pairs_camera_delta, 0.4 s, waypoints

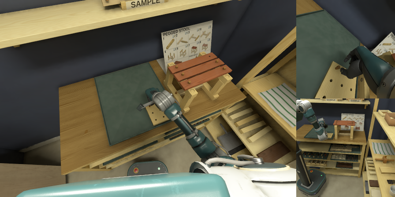R 11 15 726, -1 45 89, -37 -83 41, 12, tips 15 28 124, 15 66 125, 7 44 74, -10 40 66, -21 39 59. Base. Head -4 59. Camera 1585, 0 -51 -86

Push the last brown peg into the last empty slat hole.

position x=+1 y=+21 z=+32 rotation rx=-0.6 ry=-0.8 rz=-0.1 grip=+1 thumb thumb_x=+0 thumb_y=+0 thumb_z=+0 index index_x=+0 index_y=+0 index_z=+0 middle middle_x=+0 middle_y=+0 middle_z=+0 ring ring_x=+0 ring_y=+0 ring_z=+0 little little_x=+0 little_y=+0 little_z=+0
